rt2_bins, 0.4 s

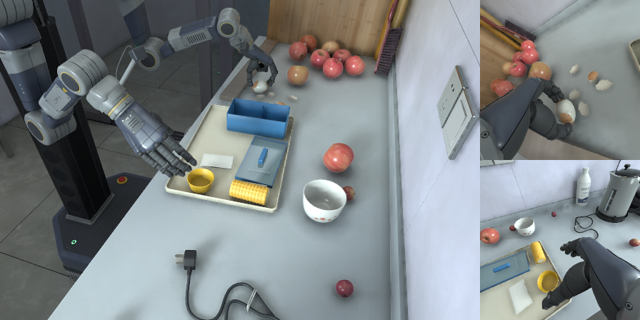R 469 -249 149, 39 48 -79, 72 -70 -7, 96, tips 15 -12 123, 21 106 124, 4 106 125, -13 107 122, -28 104 102. L 534 289 39, 0 0 -100, -88 -48 0, 52, tips 15 -13 125, 24 -80 125, 6 -80 125, -9 -40 66, -21 -39 59. Base. Camera 743 -773 624, -19 73 -66, 96 27 3

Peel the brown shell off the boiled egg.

0 128 128 128 128 128 128 0 128 128 128 128 128 128 128 128 128 128 128 128 128 128 128 128 128 128 128 128 128 177 128 122 127 128 131 128 128 131 128 128 128 128 128 128 128 128 128 128
